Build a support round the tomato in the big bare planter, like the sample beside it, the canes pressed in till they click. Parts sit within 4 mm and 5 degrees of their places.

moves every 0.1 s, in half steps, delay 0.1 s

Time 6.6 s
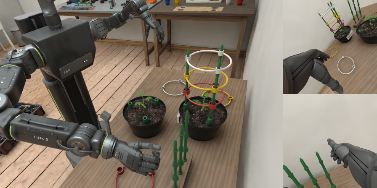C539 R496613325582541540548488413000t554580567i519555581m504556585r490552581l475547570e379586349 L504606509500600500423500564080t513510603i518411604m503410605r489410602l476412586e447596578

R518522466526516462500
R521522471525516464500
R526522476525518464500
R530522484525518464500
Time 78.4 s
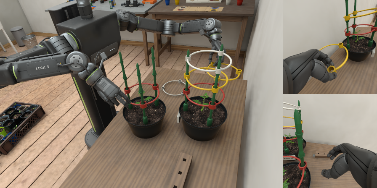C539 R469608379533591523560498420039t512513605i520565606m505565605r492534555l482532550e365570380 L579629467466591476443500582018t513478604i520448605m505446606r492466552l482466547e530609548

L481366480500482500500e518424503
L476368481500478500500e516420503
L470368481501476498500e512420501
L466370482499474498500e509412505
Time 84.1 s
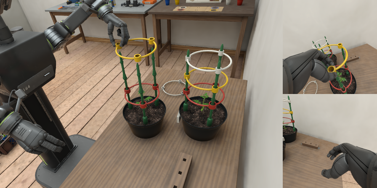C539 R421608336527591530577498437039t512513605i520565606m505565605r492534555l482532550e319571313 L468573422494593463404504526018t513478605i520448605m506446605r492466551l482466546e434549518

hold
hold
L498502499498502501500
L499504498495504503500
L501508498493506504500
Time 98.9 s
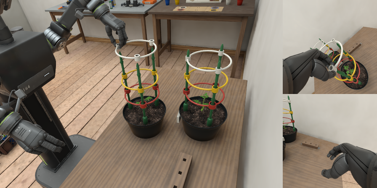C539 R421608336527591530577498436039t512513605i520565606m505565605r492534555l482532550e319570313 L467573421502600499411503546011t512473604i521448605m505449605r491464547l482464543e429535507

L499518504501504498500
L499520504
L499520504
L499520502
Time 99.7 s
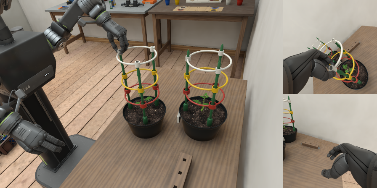C539 R421608336527591530577498437039t512513605i520565606m505565605r492534555l482532550e319570313 L468580422503600499412503548011t512473604i521448605m505449605r491464547l482464543e431537508

Lt502488496i498509497
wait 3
L499500504
hold
hold
L497508503501500498500e499496498
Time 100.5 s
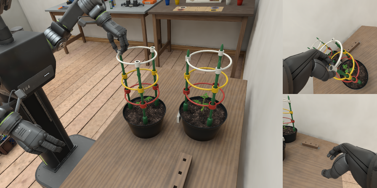C539 R421608336527591530577498437039t512513605i520565606m505565605r492534555l482532550e319570313 L468580422503600499412503548011t513473604i520448605m505450605r491464547l482464543e431538509

L495518503501502496500e499496498
L495526503502502494500
L497528503
L498526501
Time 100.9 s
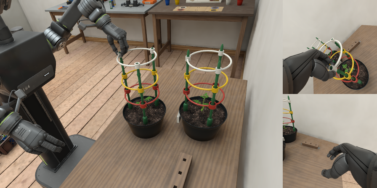C539 R421608336527591530577498437039t512513605i520565606m505565605r492534555l482532550e319570313 L467583422505600500413505549011t513473604i520448605m505450605r491464547l482464543e430537509

L497522503
L497520503
L499516504
L499512504
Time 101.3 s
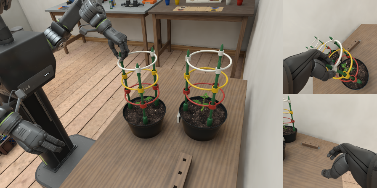C539 R421609336527591530577498437039t512513605i520565606m505565605r492534555l482532550e319570313 L467587422506600500413505549011t513473604i520448605m505450605r491464547l482464543e431538509

hold
hold
hold
L499502502502500501500
hold
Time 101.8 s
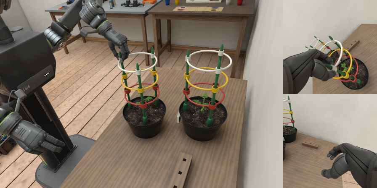C539 R421608336527591530577498437039t512513605i520565606m505565605r492534555l482532550e319570313 L467588422506600500413505549011t513473604i520448605m505450605r491464547l482464543e432539509

L499504502504500501500t500489497i498510497
L501504502
L501506502504502501500
L501506502
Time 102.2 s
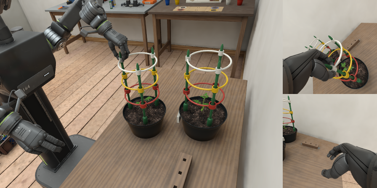C539 R421608336527591530577498437039t512513605i520565606m505565605r492534555l482532550e319570313 L467588422506600502413504549011t512473604i520448605m505450605r491464547l482464543e432538508

L501506502
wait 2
L499500502
Lt501487496m500504498
hold
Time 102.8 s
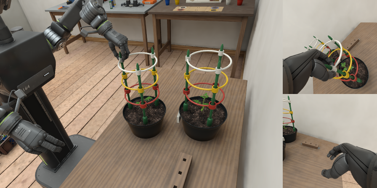C539 R421608336527591530577498437039t512513605i520565606m505565605r492534555l482532550e319570313 L468588421505600502413504549011t512474604i520449605m505450605r491464547l482464543e432538507

hold
L499498502
hold
L499500502
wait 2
Lt501493498i499504498m500502499
Lt500501500i500501500m500501500
Li500499500m500499500
Lt500501500i500498500m500498500
Lt500502500i500498500m500497500
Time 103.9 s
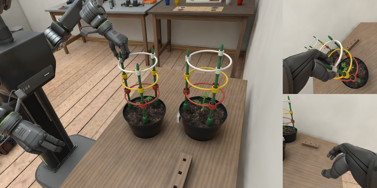C539 R421608336527591530577498437039t512513605i520565606m505565605r492534555l482532550e319570313 L468588421505600503413503549014t512476605i520447605m505449605r491464547l482464543e432538507

Lt500503500i500497500m500497500
Lt500508500i500492500m500491500r500500502l500502502
Lt500510500i500489500m500488500r500501503l500501502
Lr500502506l500501504
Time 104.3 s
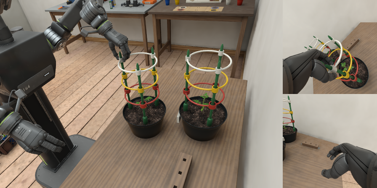C539 R421608336527591530577498437039t512513605i520565606m505565605r492534555l482532550e319570313 L468588421505600503413503549025t512481605i520442605m505443605r491464548l482465543e432538507

Lr500501505l500501502
Lt501502500m500498500l501502503
Lr500500502l501501503
Lr500500502l501501503
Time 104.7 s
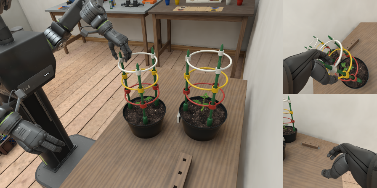C539 R421608336527591530577498437039t512513605i520565606m505565605r492534555l482532550e319570313 L468588421505600503413503549039t512487605i520435605m505435605r492466553l482467547e432538507

hold
L497488503r500500502
L499472504r500500501l500500501
L499452504
L499436502
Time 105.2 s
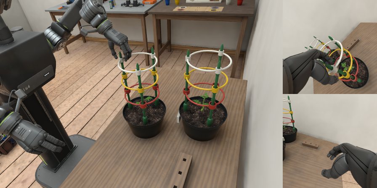C539 R421608336527591530577498437039t512513605i520565606m505565605r492534555l482532550e319570313 L468586422505600503413503549039t513487605i520435605m505435605r492466555l482468550e432538507

L500434506
L506440516498498499500
L515454535e487498523
L526468560496496501500e488512542
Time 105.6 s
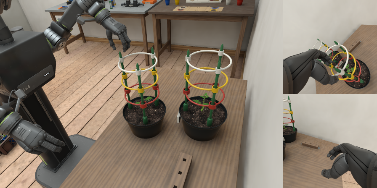C539 R421608336527591530577498437039t512513605i520565606m505565605r492534555l482532550e319570313 L468577422505600502413503549039t513487605i520435605m505435605r492466556l482468550e430536508

L539484582e489526559
L551498598e493542567
L559506606502502501500e495548567
L564510610e494552563
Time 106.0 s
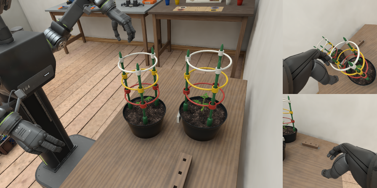C539 R421608336527591530577498437039t512513605i520565606m505565605r492534555l482532550e319570313 L474572434505600500412504548039t513487605i520435605m505435605r492466556l482468550e428540517

L561510605504502499500e493548554
L556508593e492540543
L544504577
L533500559
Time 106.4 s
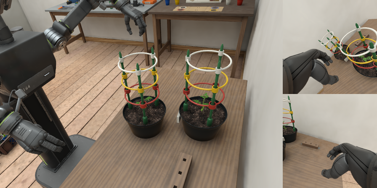C539 R421608336527591530577498437039t512513605i520565606m505565605r492534555l482532550e319570313 L485574452505600502413503549039t513487605i520435605m505435605r492466556l482468550e427548527

L521498542
hold
hold
hold
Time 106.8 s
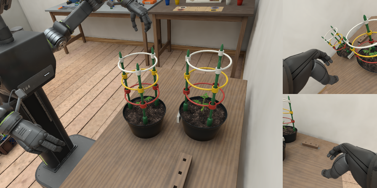C539 R421608336527591530577498437039t512513605i520565606m505565605r492534555l482532550e319570313 L490574460505600502413503549039t513487605i520435605m505435605r492466556l482468550e426552531

hold
L498498499500502500500
hold
hold
L498500501
